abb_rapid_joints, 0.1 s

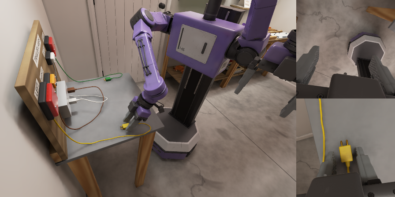R joints 104 -10 52 67 67 76 -98, 601 38 785, 45 -21 -87, -42 -91 0, 39. L joints 165 -14 -32 95 48 -94 -5, 455 368 1085, 0 0 -100, 0 -100 0, 94. Torso joints 647. Base. Camera 853 338 1289, -58 -48 -66, -70 71 10
T_ROB_R: MoveAbsJ [103.9,-9.6,52.2,66.7,67.0,75.9,-97.8], vmax, fine, tool0;
T_ROB_R: g_MoveTo 38.7;
T_ROB_L: MoveAbsJ [164.6,-13.5,-32.2,95.5,48.1,-94.2,-4.9], vmax, fine, tool0;
T_ROB_L: g_MoveTo 94.0;
Set_torso [647.3];
Set_base [0.0,0.0,0.0];

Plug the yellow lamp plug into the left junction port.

T_ROB_R: MoveAbsJ [103.1,-9.7,51.9,66.0,66.8,75.3,-97.8], vmax, fine, tool0;
Set_base [0.1,0.0,0.0];
